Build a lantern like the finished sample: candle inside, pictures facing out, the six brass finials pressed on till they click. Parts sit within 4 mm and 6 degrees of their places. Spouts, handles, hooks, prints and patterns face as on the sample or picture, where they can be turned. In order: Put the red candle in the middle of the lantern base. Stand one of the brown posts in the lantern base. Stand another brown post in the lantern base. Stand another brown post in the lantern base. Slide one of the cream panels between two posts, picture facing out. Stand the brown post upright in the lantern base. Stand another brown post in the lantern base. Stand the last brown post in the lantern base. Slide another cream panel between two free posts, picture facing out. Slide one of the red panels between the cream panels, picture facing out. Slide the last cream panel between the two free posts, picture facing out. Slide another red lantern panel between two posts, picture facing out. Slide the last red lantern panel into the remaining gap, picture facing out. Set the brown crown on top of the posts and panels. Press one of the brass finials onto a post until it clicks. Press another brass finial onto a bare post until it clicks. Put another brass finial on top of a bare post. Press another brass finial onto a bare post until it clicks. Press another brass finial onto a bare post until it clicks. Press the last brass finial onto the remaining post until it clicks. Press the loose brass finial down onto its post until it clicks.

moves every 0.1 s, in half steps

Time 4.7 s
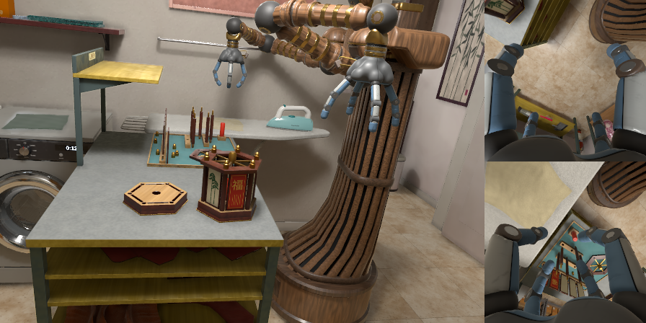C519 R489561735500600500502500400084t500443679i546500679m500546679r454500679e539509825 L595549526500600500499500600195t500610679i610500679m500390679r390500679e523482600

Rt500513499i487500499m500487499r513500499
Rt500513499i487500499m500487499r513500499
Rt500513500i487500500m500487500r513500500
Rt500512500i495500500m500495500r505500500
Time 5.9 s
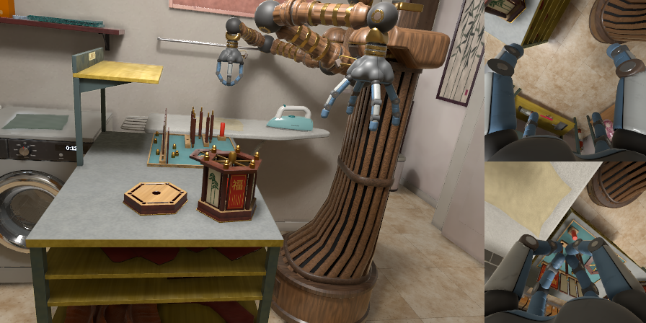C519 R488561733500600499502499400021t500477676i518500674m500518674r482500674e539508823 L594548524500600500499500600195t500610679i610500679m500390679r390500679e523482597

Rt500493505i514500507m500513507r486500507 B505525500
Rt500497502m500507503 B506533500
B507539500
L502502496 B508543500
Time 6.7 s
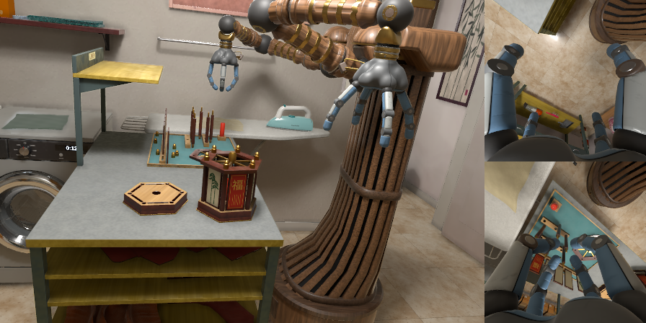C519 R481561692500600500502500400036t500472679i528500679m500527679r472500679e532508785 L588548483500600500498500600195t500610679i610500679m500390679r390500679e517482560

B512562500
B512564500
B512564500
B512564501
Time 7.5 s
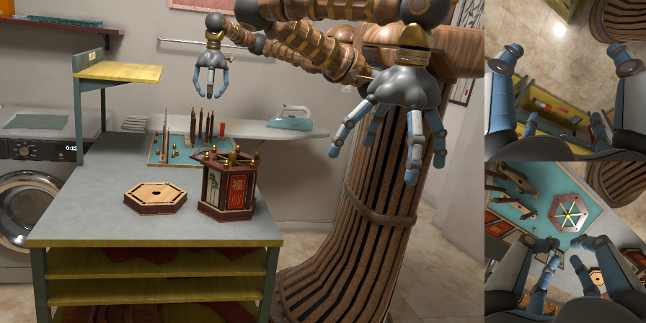C519 R471561634500600500503500400036t500472679i528500679m500527679r472500679e522508728 L578549426500600500498500600195t500610679i610500679m500390679r390500679e507482503

B510553500
B510549500
B509544501
B507538501
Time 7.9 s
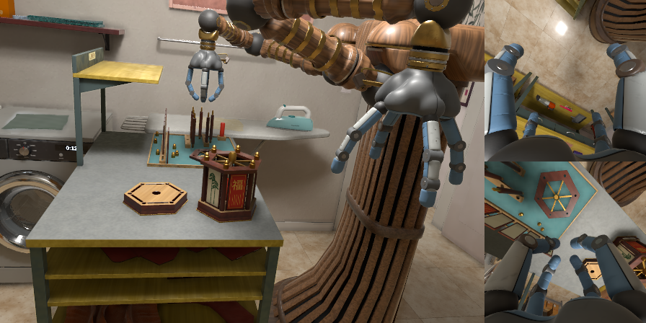C519 R467561613500600500503500400036t500472679i528500679m500527679r472500679e518508706 L574549404500600500498500600195t500610679i610500679m500390679r390500679e503482481

B506531500
B505525500
B504519500
B502512500
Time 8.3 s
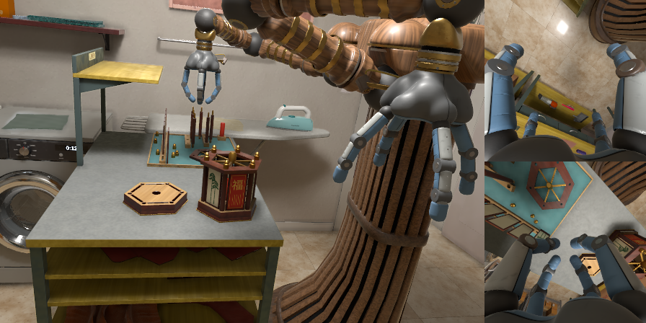C519 R465561603500600500503500400036t500472679i528500679m500527679r472500679e516508694 L572549394500600500498500600195t500610679i610500679m500390679r390500679e501481469

hold
hold
hold
hold
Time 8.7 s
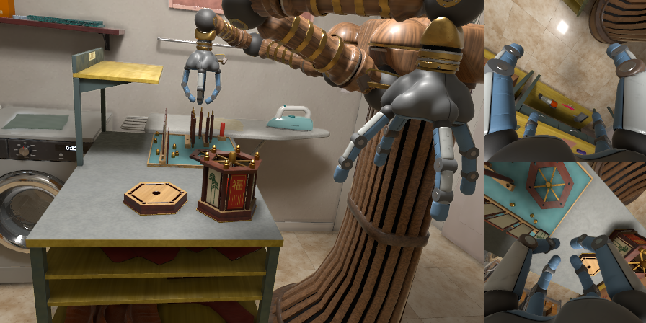C519 R466561603500600500503500400036t500472679i528500679m500527679r472500679e516508693 L573548395500600500498500600195t500610679i610500679m500390679r390500679e501482468

hold
hold
hold
hold
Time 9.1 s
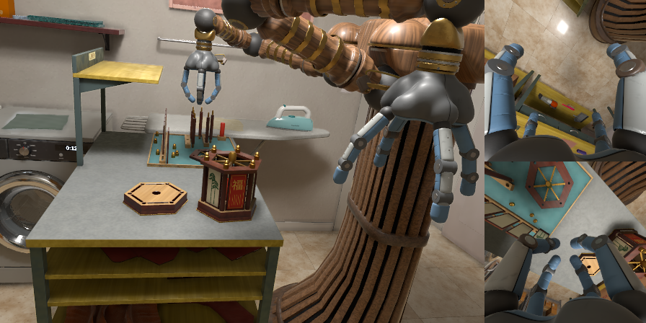C519 R465561602500600500503500400036t500472679i528500679m500527679r472500679e515508693 L572549394500600500498500600195t500610679i610500679m500390679r390500679e501482467

hold
R505500515
R509504531
R512506556
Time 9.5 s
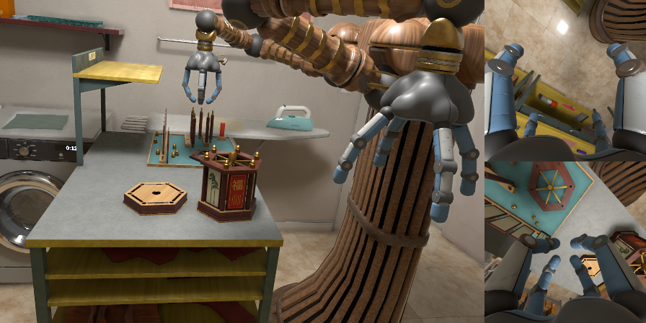C519 R466562607499600500503500400036t500472679i528500679m500527679r472500679e517509695 L572549394500600500498500600195t500610679i610500679m500390679r390500679e501482467

R516508576e547516549
R519512592e565492557
R522514599e577472558
R522512601e577486554
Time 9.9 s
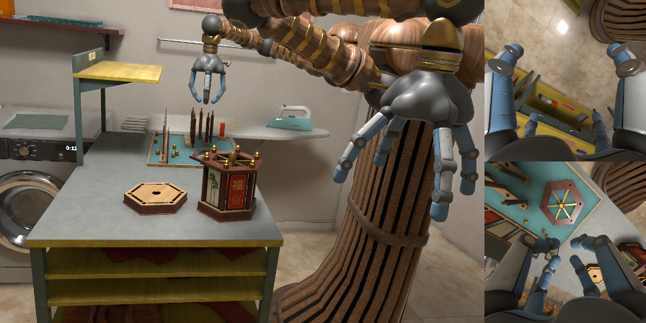C519 R470564625499600500503500400036t500472679i528500679m500527679r472500679e532508708 L572549394500600500498500600195t500610679i610500679m500390679r390500679e501482467

R520510599e570510547
R520512599e568518543
R520514601e568518539
R520514599e567520535
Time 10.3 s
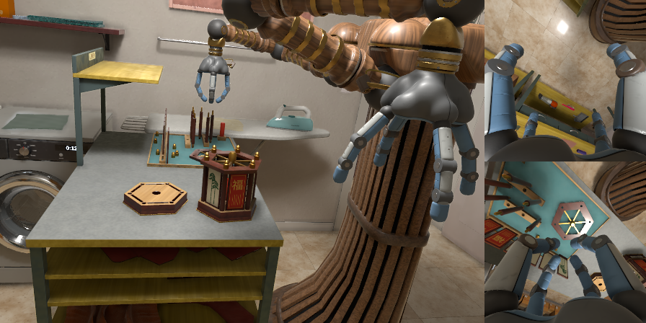C519 R474568650499600499503499400036t500472679i528500679m500527679r472500679e549511719 L572549394500600500498500600195t500610679i610500679m500390679r390500679e501482467

R522512599e567518531
R522512599e566516527
R520512599e562512522
R520512599
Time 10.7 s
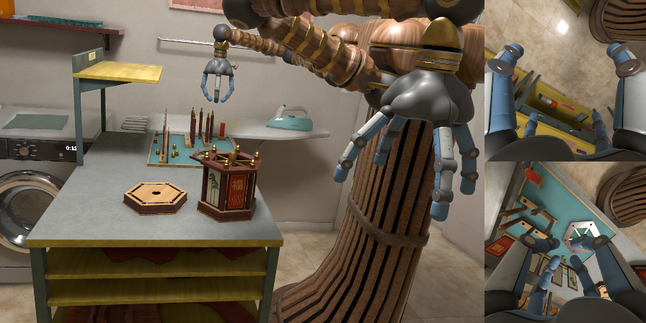C519 R478571673499600499503499400036t500472679i528500679m500527679r472500679e566515726 L572548394500600500498500600195t500610679i610500679m500390679r390500679e501482468

R520514597
R521518595e547514511
R519526594e549516511
R519538588e543524508
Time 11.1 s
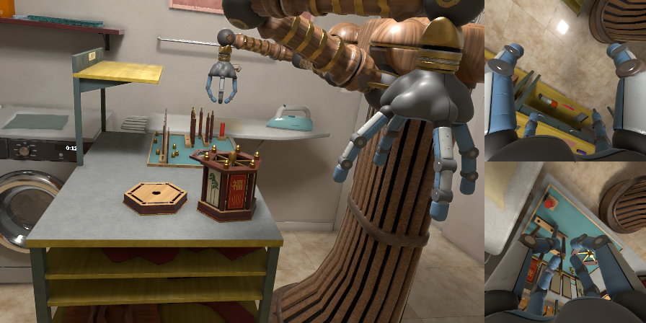C519 R482576695500600499503499400036t500472679i528500679m500527679r472500679e579519729 L572548394500600500498500600195t500610679i610500679m500390679r390500679e501482468

R518552582e535526508
R517566572
R514570564
R511572553
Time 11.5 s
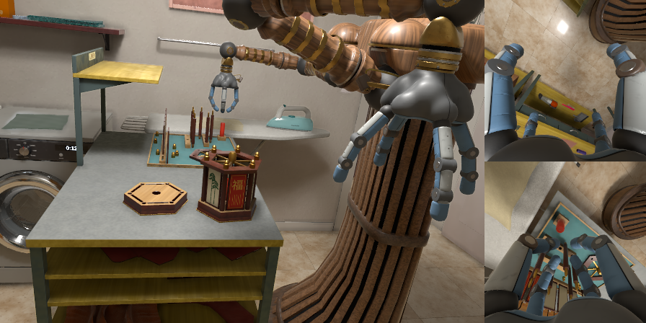C519 R485591711500600499503499400036t500472679i528500679m500527679r472500679e587527730 L572548395500600500498500600195t500610679i610500679m500390679r390500679e501482468

R510568541e512530499
R508552523e504522498
R505532509
R502514500
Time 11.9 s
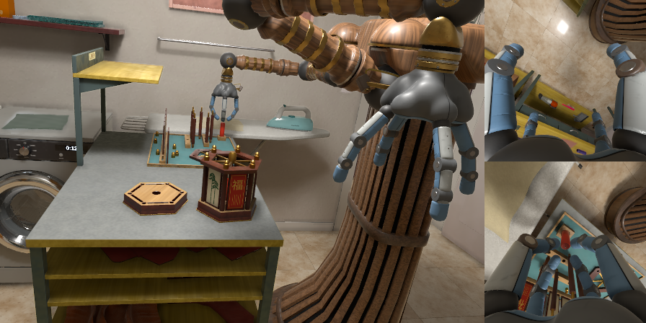C519 R486602716500600499503499400036t500472679i528500679m500527679r472500679e590533730 L572548395500600500498500600195t500610679i610500679m500390679r390500679e501482468

hold
hold
hold
hold
R502496496
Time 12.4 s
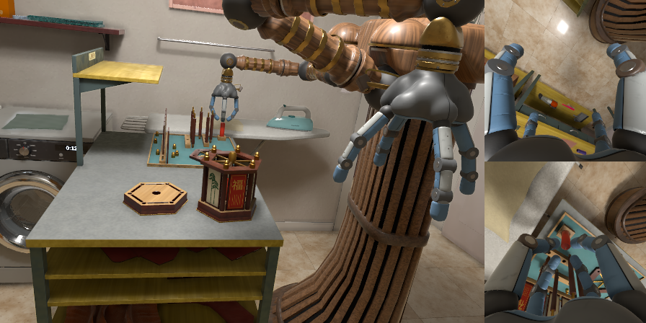C519 R486602716500600500503500400036t500472679i528500679m500527679r472500679e590534730 L572548395500600500498500600195t500610679i610500679m500390679r390500679e501482468

R504494496
R504496496
hold
hold
hold
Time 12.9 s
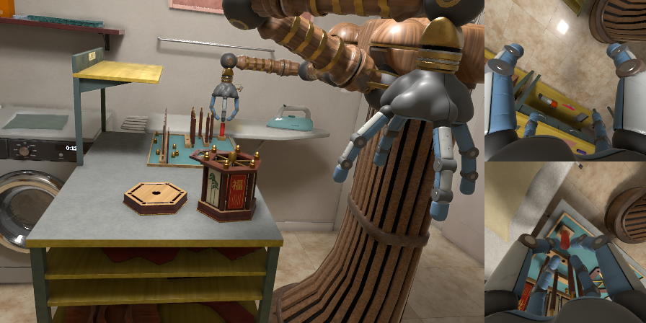C519 R486602716500600500503500400036t500472679i528500679m500527679r472500679e590534730 L572548395500600500498500600195t500610679i610500679m500390679r390500679e501482468

R500506496
R500516496
R500530498500502498500
R502536498
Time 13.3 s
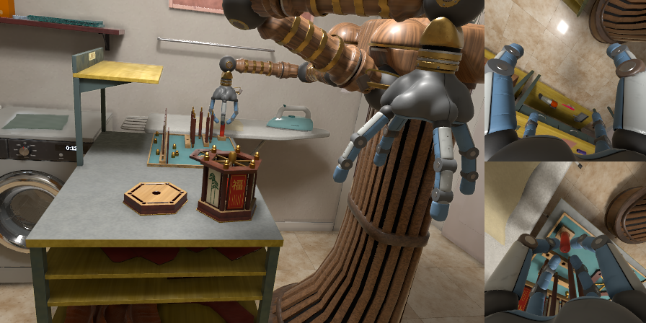C519 R486606715500600500502500400036t500472679i528500679m500527679r472500679e589536730 L572548394500600500498500600195t500610679i610500679m500390679r390500679e501482468

R502532498
R502522498
hold
R502500498
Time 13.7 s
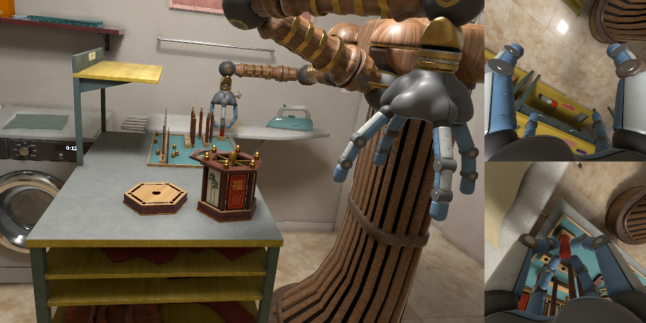C519 R486612715501600500502500400036t500472679i528500679m500527679r472500679e589539729 L572548395500600500498500600195t500610679i610500679m500390679r390500679e501482468

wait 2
Rt500506500i494500500m500494500r506500500
Rt500511500i489500500m500489500r511500500
Rt500504498i494500497m500494497r506500497
Rt500501499i498500499m500498499r502500499
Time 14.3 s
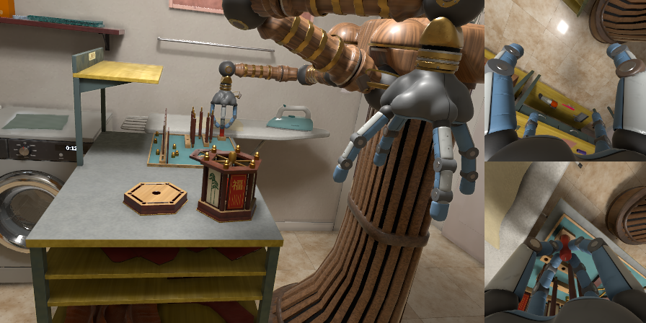C519 R486612715501600500502500400021t500480679i521500679m500520679r480500679e589539729 L572548395500600500498500600195t500610679i610500679m500390679r390500679e501482468

Rt500501500i499500500m500499500r501500500
Rt500507498i490500497m500491497r510500497
Rt500513494i482500491m500482491r518500491
Rt500515492i478500487m500478487r522500487
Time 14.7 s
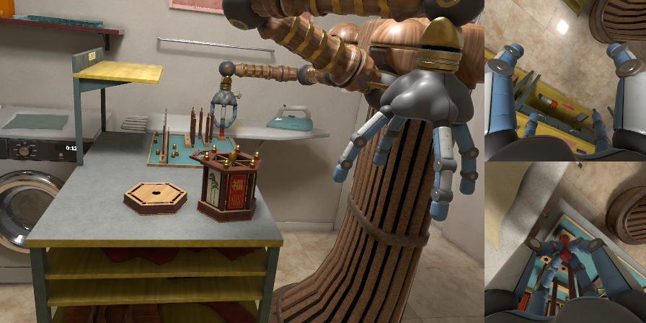C519 R486612715501600500502500400018t500481678i519500678m500519678r481500678e589539729 L572548395500600500498500600195t500610679i610500679m500390679r390500679e501482468

hold
Rm500480488
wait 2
R502484498
R502468498e498476504
R502456498
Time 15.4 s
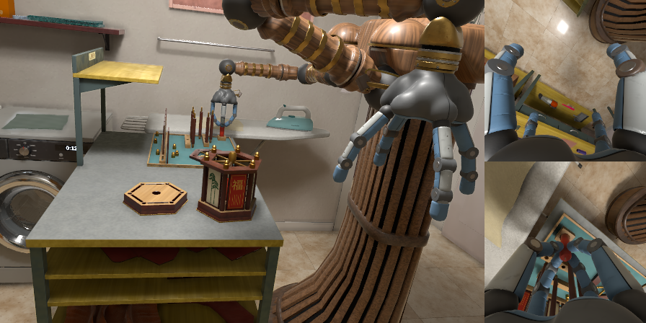C519 R486609715500600500502500400017t500482678i519500678m500518678r482500678e589537730 L572548395500600500498500600195t500610679i610500679m500390679r390500679e501482468

R505448492
R510436477
R516426459
R516424441e494462501
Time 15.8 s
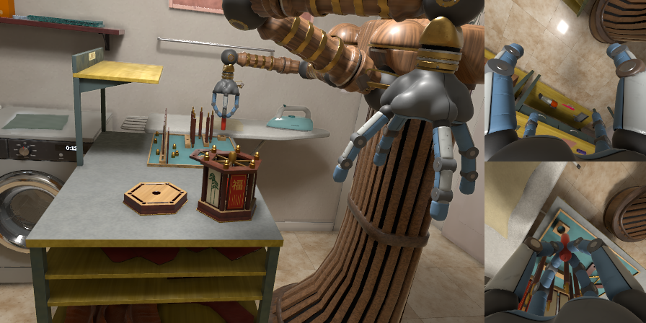C519 R488595711500600500502500400017t500482678i519500678m500518678r482500678e590530730 L572548395500600500498500600195t500610679i610500679m500390679r390500679e501482468

R514428425e484458500
R507440412e472466499
R500454403e458476498
R490468398
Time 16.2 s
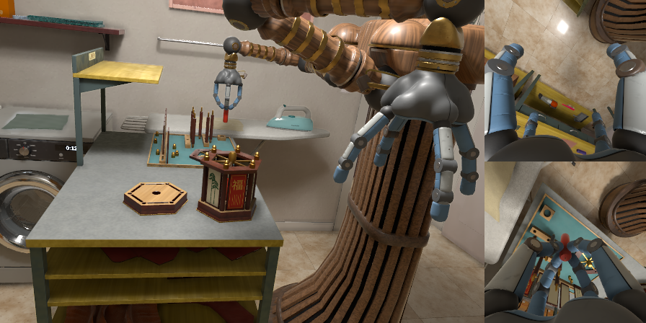C519 R489582692500600501502501400017t500482678i519500678m500518678r482500678e586523730 L573548394500600500498500600195t500610679i610500679m500390679r390500679e501482468

R484482396
R478496395e425494486
R476502395
R474508397
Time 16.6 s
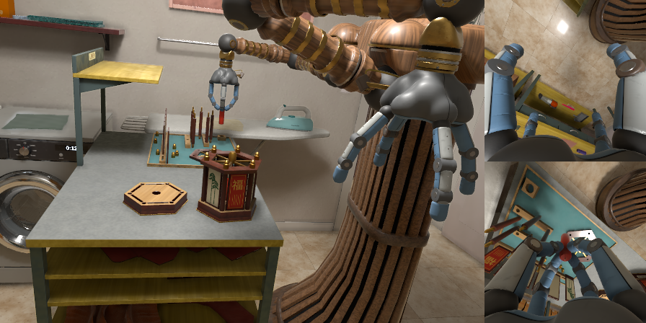C519 R484580669500600500502500400017t500482678i519500678m500518678r482500678e570521727 L572549394500600500498500600195t500610679i610500679m500390679r390500679e501482468

R472510399
R474512399e411500467
R474512397e411496463
R472510397
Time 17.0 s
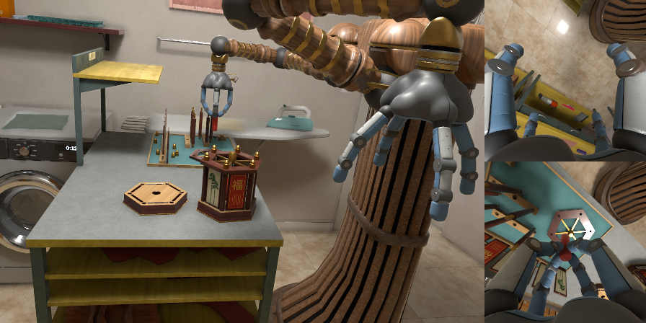C519 R478583646501600500502500400017t500482678i519500678m500518678r482500678e550521720 L572548394500600500498500600195t500610679i610500679m500390679r390500679e501482468

R472512399
R474512401
R474512401500500500500e413502443
R472510399e414498435
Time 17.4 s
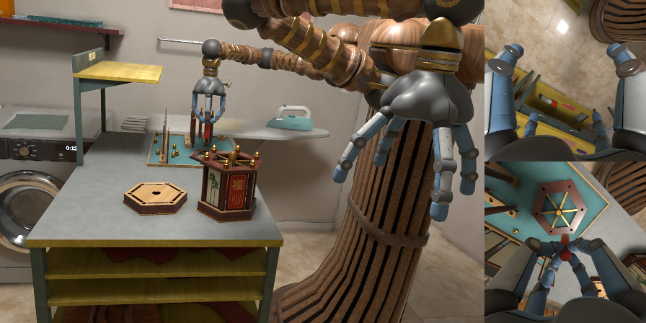C519 R471586623501600501502501400017t500482678i519500678m500518678r482500678e531522708 L572549394500600500498500600195t500610679i610500679m500390679r390500679e501482468

R472510399e419502431
R474512399
R474512401
R474512401
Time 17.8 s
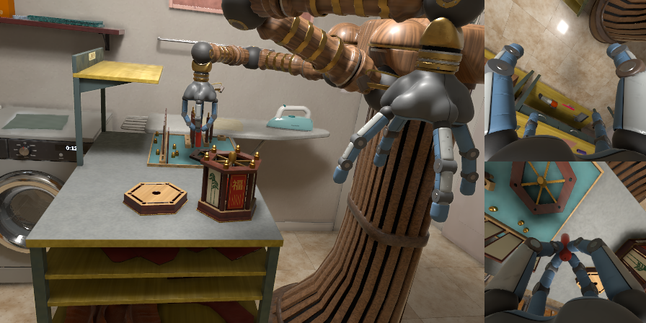C519 R465589600502600501502501400017t500482678i519500678m500518678r482500678e513523692 L572549394500600500498500600195t500610679i610500679m500390679r390500679e501482468

R472510401e436504417
R472510401e440500414
R474510401e445504410
R474512401e449510406
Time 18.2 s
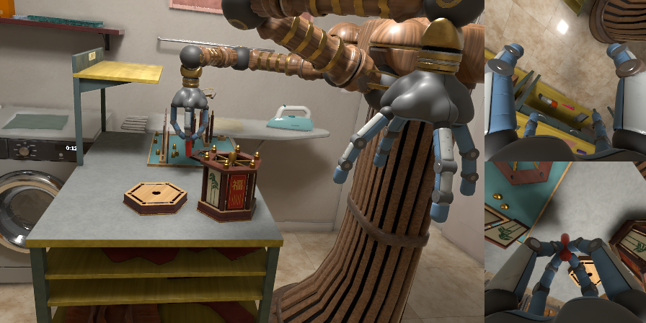C519 R458592578502600501502501400017t500482678i519500678m500518678r482500678e500524672 L572549394500600500498500600195t500610679i610500679m500390679r390500679e501482467

R472512403e457510409
R474510403e461510406
R474512403e466506404
R474514401
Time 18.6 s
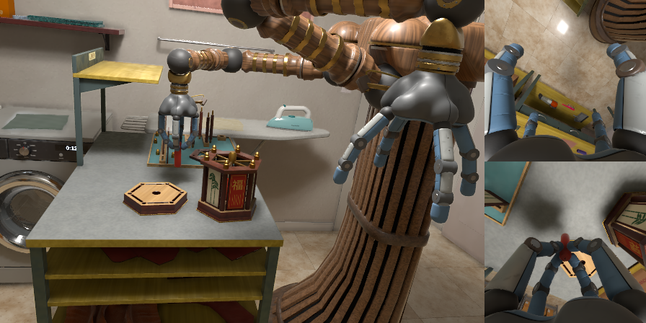C519 R452595555502600501502501400017t500482678i519500678m500518678r482500678e491525651 L572549394500600500498500600195t500610679i610500679m500390679r390500679e501482467

R472510403
R472510403e480504395
R473510405
R476510415500500502500
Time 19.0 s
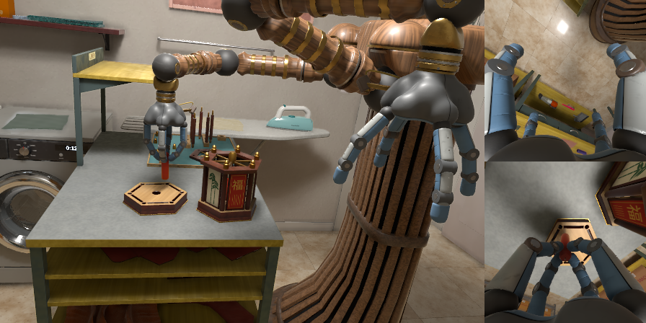C519 R445598532502600501502501400017t500482678i519500678m500518678r482500678e487527627 L572549394500600500498500600195t500610679i610500679m500390679r390500679e501482468

R481512432
R488518459
R494520483
R498512500
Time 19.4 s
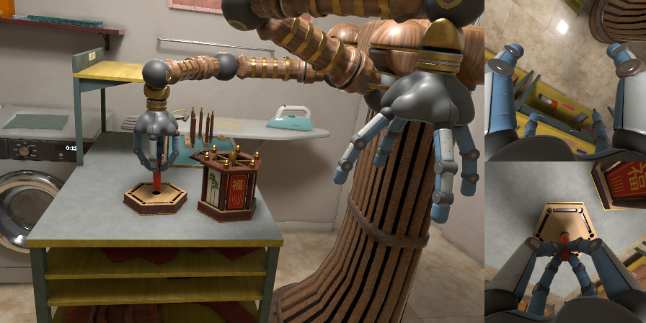C519 R442603521502600501502501400017t500482678i519500678m500518678r482500678e487530615 L572549394500600500498500600195t500610679i610500679m500390679r390500679e501482468

hold
R502498502
hold
hold
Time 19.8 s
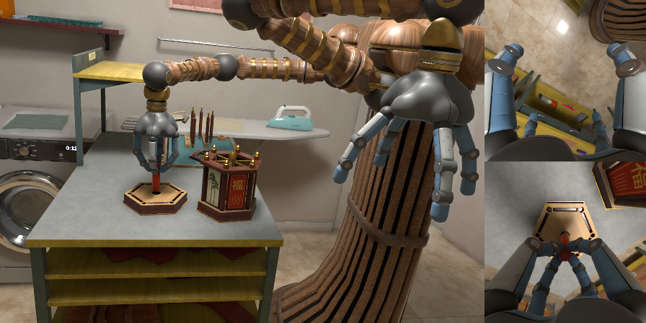C519 R442603521501600501502501400017t500482678i519500678m500518678r482500678e487530615 L572549394500600500498500600195t500610679i610500679m500390679r390500679e501482468

hold
R503500506e500494498
R503500508e500498498
Re500502496
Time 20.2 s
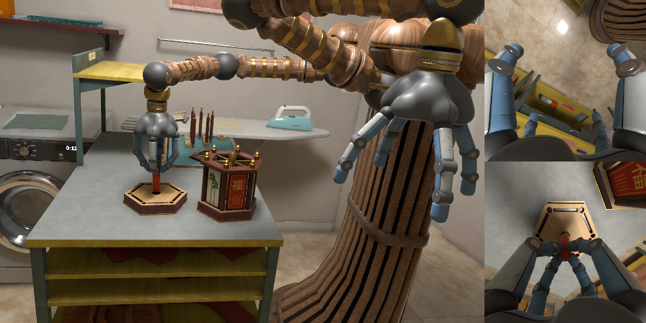C519 R442603521501600501502501400017t500482678i519500678m500518678r482500678e487529616 L572549394500600500498500600195t500610679i610500679m500390679r390500679e501481468

hold
hold
hold
hold
R504502500
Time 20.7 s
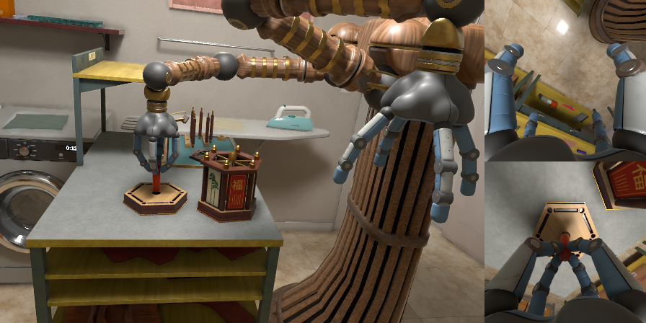C519 R442603522501600501502501400017t500482678i519500678m500518678r482500678e487529616 L572549394500600500498500600195t500610679i610500679m500390679r390500679e501481468

R504506500
R502508500
R502508500
R504508500
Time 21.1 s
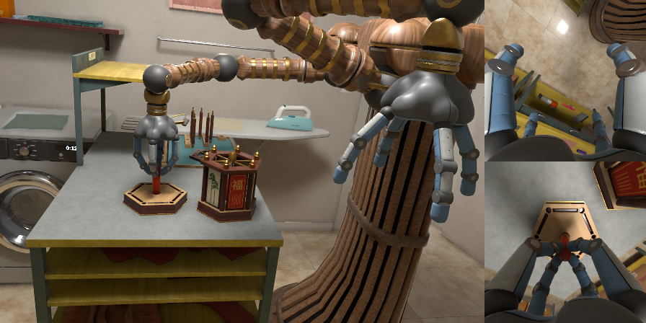C519 R442605521501600501502501400017t500482678i519500678m500518678r482500678e487530615 L572549394500600500498500600195t500610679i610500679m500390679r390500679e501481468

R504506502
R502506502
R502508502
R502508502
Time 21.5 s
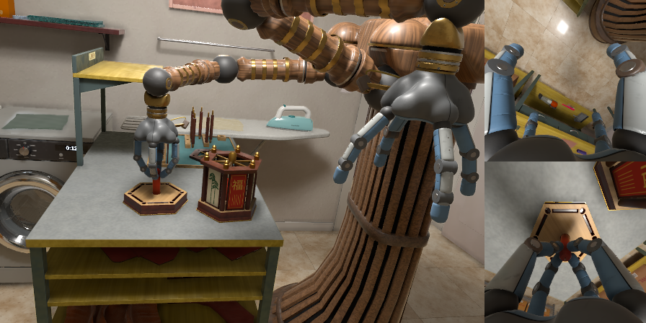C519 R442608521501600501502501400017t500482678i519500678m500518678r482500678e487532615 L572549394500600500498500600195t500610679i610500679m500390679r390500679e501481468

R502508502
R504508502
R504506502
R502506502
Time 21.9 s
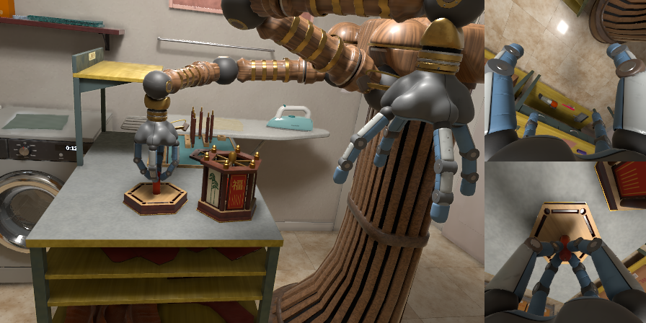C519 R442610521501600501502501400017t500482678i519500678m500518678r482500678e487533615 L572549394500600500498500600195t500610679i610500679m500390679r390500679e501481468

R502506502
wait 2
R502500502t500509496i487500494m500488494r512500494
R502498502t500501499i498500499m500498499r502500499
Rt500499500i501500500m500501500r499500500
R502498502t500499500i501500500m500501500r499500500
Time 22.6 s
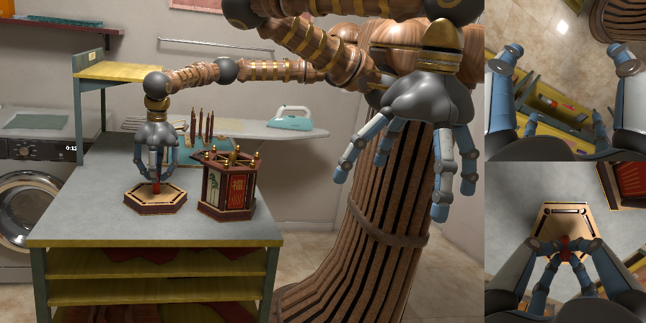C519 R442610521501600501502501400019t500480678i520500679m500519678r481500678e487533615 L572549394500600500498500600195t500610679i610500679m500390679r390500679e501481468

Rt500498499i502500499m500502499r498500499
R504496502t500498499i502500499m500502499r498500499
R504484502t500495500i505500500m500505500r494500500
R502470502m500505501
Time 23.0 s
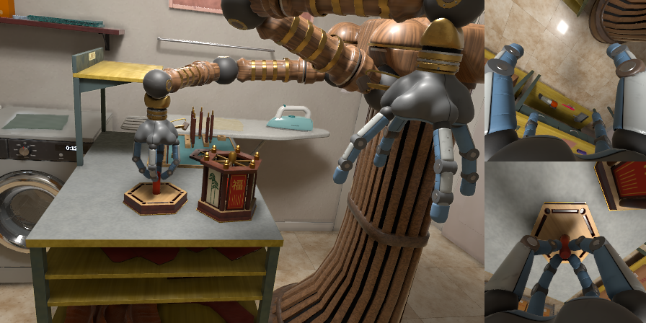C519 R442608521501600501502501400028t500476678i524500678m500523678r476500678e487533615 L572549394500600500498500600195t500610679i610500679m500390679r390500679e501481468

R502460502i504500501e498474496
R504454504t500498501r498500501
R511452511
R522454520
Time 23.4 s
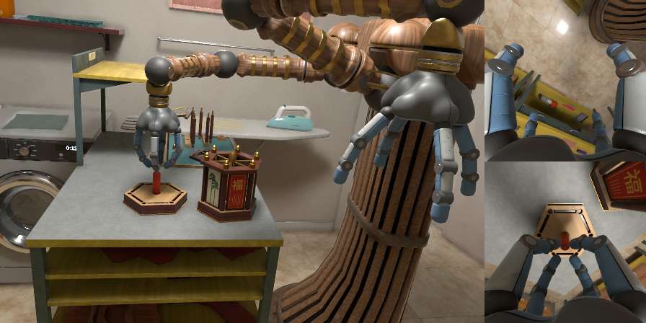C519 R444598523501600501502501400033t500473679i526500679m500526678r473500679e486527617 L572549394500600500498500600195t500610679i610500679m500390679r390500679e501482468

R534454542
R540456562m500501501
R538462582e507480585
R531468594
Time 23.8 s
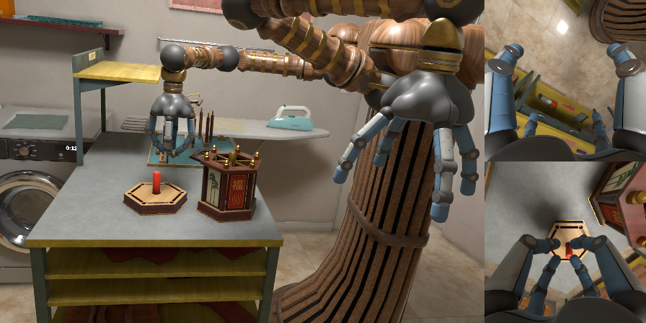C519 R451589537500600500502500400034t500473679i526500679m500527679r473500679e487523633 L572549394500600500498500600195t500610679i610500679m500390679r390500679e501482468

R522474601
R516482604500500498500e521500591
R511488608e527498591
R507492607e531498590
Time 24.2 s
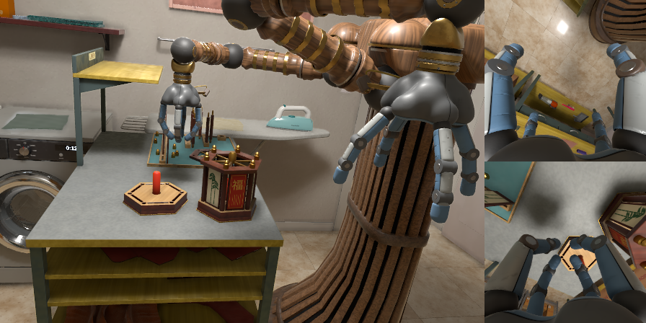C519 R454586560500600500502500400034t500473679i526500679m500527679r473500679e492521655 L572549394500600500498500600195t500610679i610500679m500390679r390500679e501482467

R503492607e534498584
R501490607e536502580
R503492607e540504578
R503494607e544500577
